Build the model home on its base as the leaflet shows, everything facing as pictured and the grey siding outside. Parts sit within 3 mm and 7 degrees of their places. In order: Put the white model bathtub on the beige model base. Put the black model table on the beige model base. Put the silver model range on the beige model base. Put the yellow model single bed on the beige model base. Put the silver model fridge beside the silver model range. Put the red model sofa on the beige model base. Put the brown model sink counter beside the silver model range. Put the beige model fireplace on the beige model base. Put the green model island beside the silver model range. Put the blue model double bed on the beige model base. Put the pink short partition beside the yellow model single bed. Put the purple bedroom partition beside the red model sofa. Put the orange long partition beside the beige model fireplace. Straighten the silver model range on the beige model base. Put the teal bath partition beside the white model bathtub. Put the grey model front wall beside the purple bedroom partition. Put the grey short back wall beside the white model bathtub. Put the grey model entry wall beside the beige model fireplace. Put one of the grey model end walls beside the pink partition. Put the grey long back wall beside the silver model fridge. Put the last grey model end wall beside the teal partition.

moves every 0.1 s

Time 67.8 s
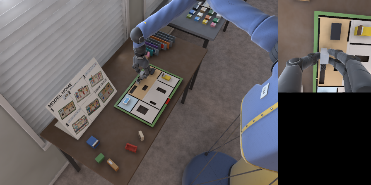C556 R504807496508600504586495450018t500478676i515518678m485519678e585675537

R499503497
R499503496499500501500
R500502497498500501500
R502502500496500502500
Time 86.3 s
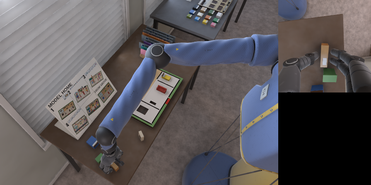C556 R464816341498600496434496425035t500471676i515528678m485528678e522693429

hold
Rt500504500
Rt500504500i500495500m500495500
Rt500504500i500495500m500495500
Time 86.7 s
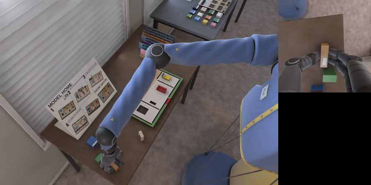C556 R464816341498600496434496425023t500476676i515522678m485522678e522693429

Rt500504500i500495500
Rt500504500i500495500m500495500
Rt500503499i500497499m500497499
Rt500514495i500489496m500489496
Rt500523489i500482492m500482492
R501496500t500526487i500480491m500480491
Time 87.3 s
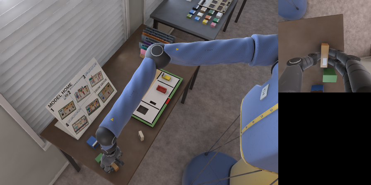C556 R464816341498600496434496425016t500480676i515518678m485518677e522693429

R502489502t500526487i500479491m500479491
R503482508500497500500t500525488
R504477517500493500500e500482518
R507475528500488500500e502478529
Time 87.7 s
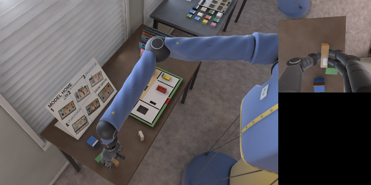C556 R465808347498600496441495420016t500480675i515518678m485518677e522687434

R510477542500484499500e506478541
R512482551500480499500e509480547
R513487556500478498500e511482547
R513492558500478498500e513483546
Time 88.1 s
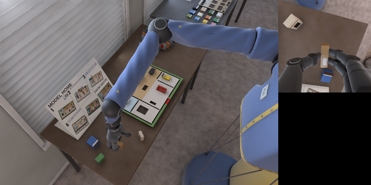C556 R470801370500600496468496405016t500480675i515518678m485518677e525677455

R513495557500477498500e514484543
R513496557500477498500e515485541
R513498557500477498500e516486539
R513498557500477499500
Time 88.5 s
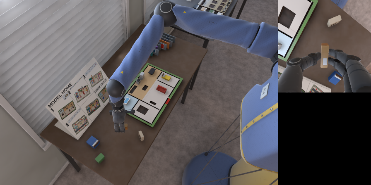C556 R474800396503600496503496400016t500480675i515518678m485518677e532669475

R515501557501478499500
R513498557501478499500e518486531
R513498557501477498500e519485531
R513497557501477498500e519488529
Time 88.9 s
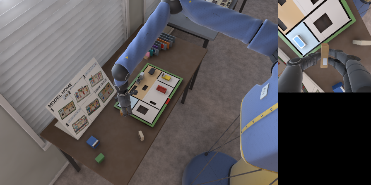C556 R480800422505600498537496407016t500480675i515518678m485518677e541663491

R513498557501478499500e520487528
R513499556501478499500e520487526
R514500556501477499500e520488524
R513500556501477499500e521493525
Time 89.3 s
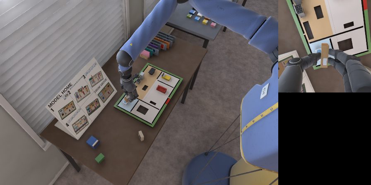C556 R485801448506600500567496426016t500480675i515518678m485518677e550656504

R513503554501478499500e523507528
R512505549501481500500e522510526
R511509539501484500500e519515522
R507510525501489500500e511519513
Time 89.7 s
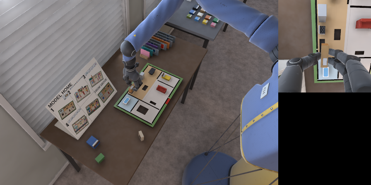C556 R489805469506600502585496447016t500480675i515518678m485518677e560659516

R504513512501495499500
R501509503
hold
R501500499
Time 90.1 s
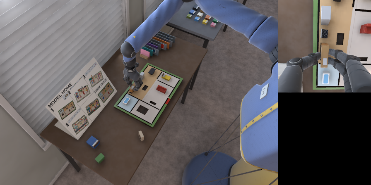C556 R489808471507600503586496449016t500480675i515518678m485518677e561663517

hold
hold
R500498499500499501500
hold
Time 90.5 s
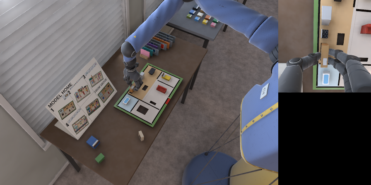C556 R489808471506600503586496450016t500480675i515518678m485518677e561663517

R501498499500500500500
hold
R500499499
R499501500500500499500
R499502501500500498500
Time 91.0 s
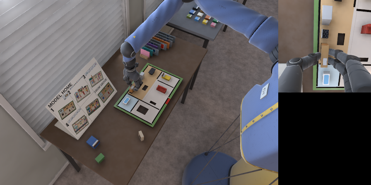C556 R489809471507600503586495450016t500480675i515518678m485518677e561664517

R499502501
R500502499
R500503497501500500500
R500503497
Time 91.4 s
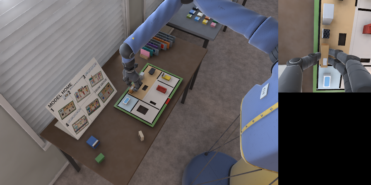C556 R488811471508600504586495449016t500480675i515518678m485518677e559665516

R500502496500500500500
R500502497498500501500
R501503500496500503500
R502502501495500503500
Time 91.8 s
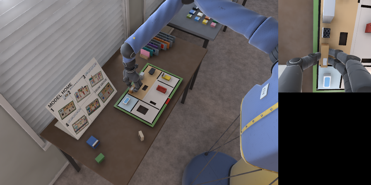C556 R488813471506600500586495450016t500480675i515518678m485518677e561667517

R502501500497500502500
R501500499499500501500
R501500499
hold
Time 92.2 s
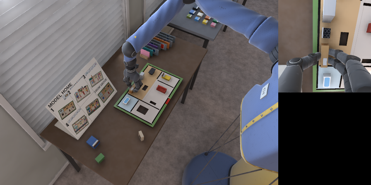C556 R488813471505600498586494450016t500480675i515518678m485518677e563668520

hold
R500498499t500515494i500487495m500487495
Rt500503499i500498499m500498499
R501498499t500499500i500501500m500501500
Rt500498500i500502500m500502500
Rt500497500i500503500m500503500
Rt500497500i500503500m500503500
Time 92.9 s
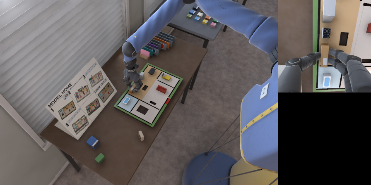C556 R488813471505600498586494450021t500477676i515521678m485521678e563668520

hold
Ri500503500m500503500
Rt500499500i500503500
R500496499t500499500m500502500
R500492499
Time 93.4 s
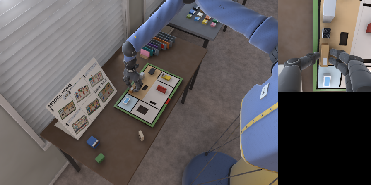C556 R488812471505600498586495450028t500474676i515525678m485525678e563667520

R501487499t500499500
R501479499t500499501
R502472495500499500500
R504478477500493500500e495488495
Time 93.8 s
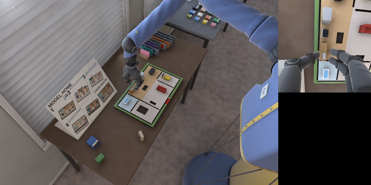C556 R489803470504600498587495451030t500473677i515525678m485525678e565663521

R506488457500487500500e483491483
R507495445500484500500e478496478
R508498442500483500500e476499475
R508498442500483500500
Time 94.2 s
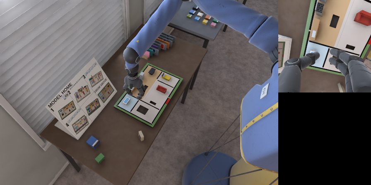C556 R492802446505600499597495474030t500473677i515525678m485525678e557659512

R510499441500482500500
R510499441500482500500
R509498441499482500500e474500466
R509498440499483499500e474499464
